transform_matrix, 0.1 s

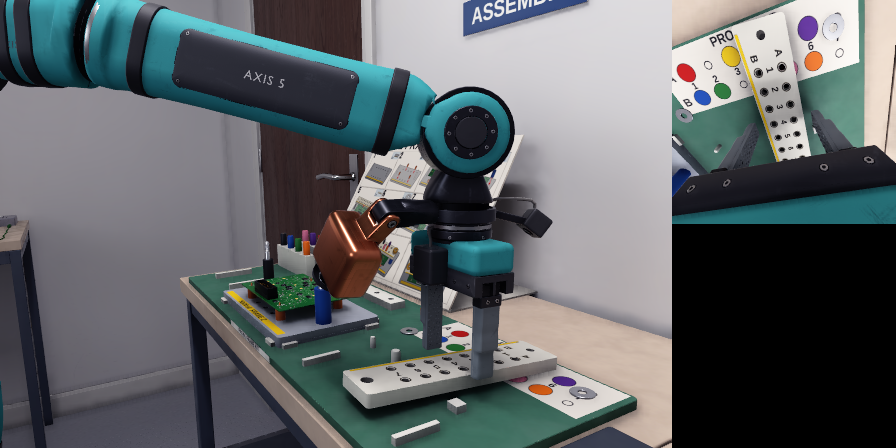R 548 -352 45, -4 0 -100, -13 -99 0, 74. Camera 178 -729 265, 51 84 -16, 85 -52 -3
matrix: 0.991 -0.133 -0.035 0.548 -0.133 -0.991 0.002 -0.352 -0.035 0.003 -0.999 0.045; gripper: 0.074

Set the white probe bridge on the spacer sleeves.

matrix: 0.990 -0.133 -0.054 0.548 -0.133 -0.991 0.006 -0.352 -0.055 0.001 -0.999 0.033
